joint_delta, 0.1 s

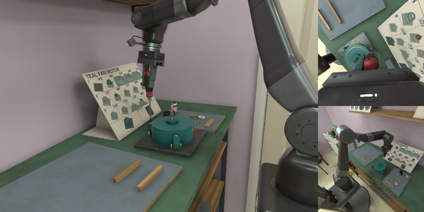R joints 15 34 65 10 77 -78, 593 -173 226, 10 15 -98, 87 -49 1, 33. Torso joints 454. Base. Camera 187 648 403, 39 -88 -28, -92 -40 -3

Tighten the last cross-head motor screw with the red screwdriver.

R502519467503557254490 B500500500
